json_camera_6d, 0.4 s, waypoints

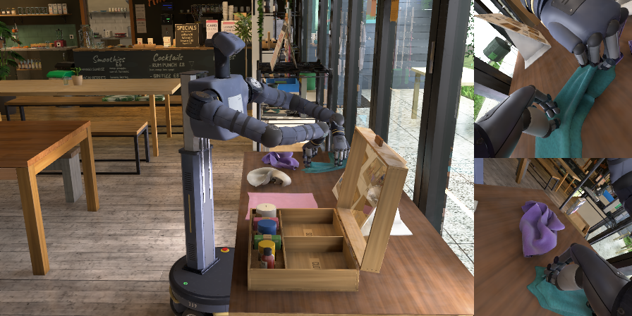R 343 29 2278, 2 95 30, -25 -29 92, 0, tips 15 40 125, 25 49 125, 5 53 126, -10 43 56, -22 42 51. L 494 27 2325, 1 96 30, -4 -29 95, 6, tips 15 -36 124, 24 -57 125, 6 -57 125, -10 -40 65, -22 -40 59. Base. Camera 743, -2 -95 -30
{"right": {"position": [0.343, 0.029, 2.278], "rotation": [-0.967, 0.099, -0.234, -0.253, -0.287, 0.924], "gripper": 0.000, "thumb": [0.015, 0.040, 0.125], "index": [0.025, 0.049, 0.125], "middle": [0.005, 0.053, 0.126], "ring": [-0.010, 0.043, 0.056], "little": [-0.022, 0.042, 0.051]}, "left": {"position": [0.494, 0.027, 2.325], "rotation": [-0.999, 0.025, -0.031, -0.037, -0.295, 0.955], "gripper": 0.006, "thumb": [0.015, -0.036, 0.124], "index": [0.024, -0.057, 0.125], "middle": [0.006, -0.057, 0.125], "ring": [-0.010, -0.040, 0.065], "little": [-0.022, -0.040, 0.059]}, "base": [0.000, 0.000, 0.000]}

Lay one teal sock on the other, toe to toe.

{"right": {"position": [0.331, 0.033, 2.277], "rotation": [-0.967, 0.098, -0.235, -0.253, -0.287, 0.924], "gripper": 0.000, "thumb": [0.018, 0.064, 0.116], "index": [0.020, 0.039, 0.121], "middle": [0.006, 0.041, 0.120], "ring": [-0.010, 0.043, 0.056], "little": [-0.021, 0.042, 0.051]}, "left": {"position": [0.494, 0.027, 2.325], "rotation": [-0.999, 0.025, -0.031, -0.037, -0.295, 0.955], "gripper": 0.006, "thumb": [0.015, -0.036, 0.124], "index": [0.024, -0.058, 0.126], "middle": [0.006, -0.057, 0.125], "ring": [-0.010, -0.040, 0.065], "little": [-0.022, -0.040, 0.059]}, "base": [0.000, 0.000, 0.000]}
